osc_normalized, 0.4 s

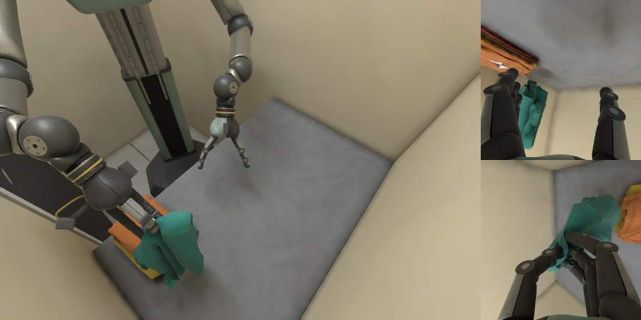R 784 -59 330, 56 36 -74, -62 -41 -67, 0, tips 0 -5 144, 23 15 144, 0 12 151, -23 1 144. L 588 155 171, 60 -30 -74, 32 94 -12, 126, tips 0 76 145, 23 -74 147, 0 -74 147, -23 -74 147. Base. Camera 997 56 785, -53 20 -82, 38 93 -2

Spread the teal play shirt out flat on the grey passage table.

[0.000, 0.000, 0.000, 0.000, 0.000, 0.000, 1.00, 0.000, 0.000, 0.000, 0.000, 0.000, 0.000, 0.000, 0.000, 0.000, 0.000, 0.000, 0.000, 0.000, -0.003, 0.000, 0.000, 0.000, 0.000, -1.00, 0.000, 0.000, 0.000, 0.000, 0.000, 0.000, 0.000, 0.000, 0.000, 0.000, 0.000, 0.000, 0.000, 0.000, 0.000]
